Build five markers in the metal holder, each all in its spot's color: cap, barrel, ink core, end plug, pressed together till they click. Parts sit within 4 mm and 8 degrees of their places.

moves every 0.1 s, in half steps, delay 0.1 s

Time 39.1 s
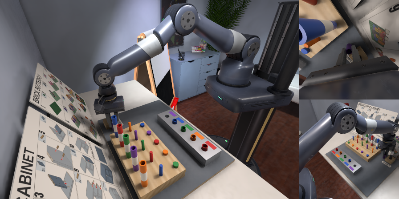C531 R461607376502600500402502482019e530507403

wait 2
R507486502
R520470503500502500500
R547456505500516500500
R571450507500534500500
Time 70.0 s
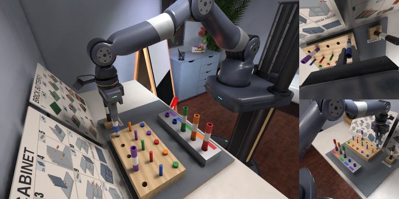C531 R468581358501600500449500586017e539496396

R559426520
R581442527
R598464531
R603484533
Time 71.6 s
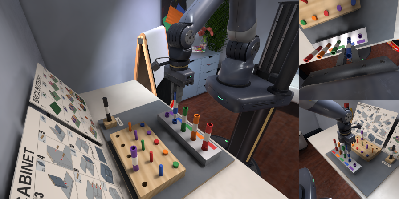C531 R526577376500600501450500586017e576459410

R501500502
hold
hold
R501506502
R501514502
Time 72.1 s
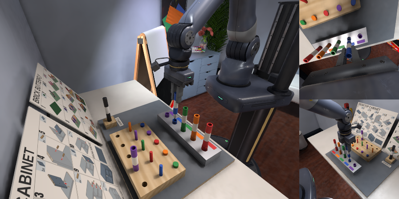C531 R526577376500600501450500586017e576459410

R501518502
R501522502
R501522502
R501522502
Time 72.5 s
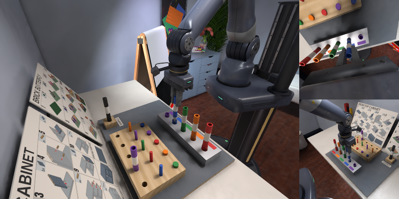C531 R526581376501600501450500586017e573460409

R501524502
R501522502
R501526502
R501524502
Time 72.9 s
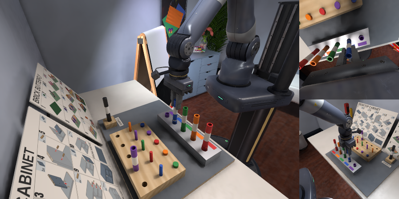C531 R526585376500600501450500586017e571461407

R501518502
hold
R501502502
R501492502
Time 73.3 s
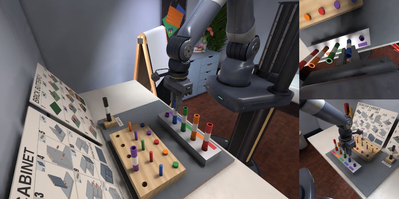C531 R526586376500600500450500586017e570462406

R501490502
R501490502
hold
hold
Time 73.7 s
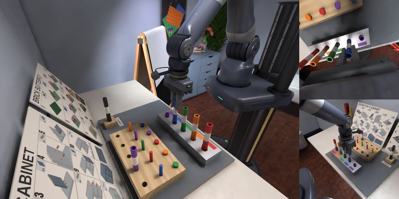C531 R526585376500600501450500586017e571462407

hold
R501504502
R501508502500500500515
hold
hold
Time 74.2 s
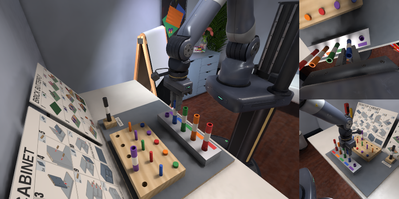C531 R526586376500600501450500586024e571462407

hold
hold
R501500502
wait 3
R487494494
R469488482
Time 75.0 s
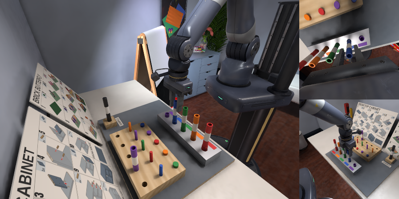C531 R526586376501600501450500586032e571462407

R452484459
R441482435
R439484419
R444486410
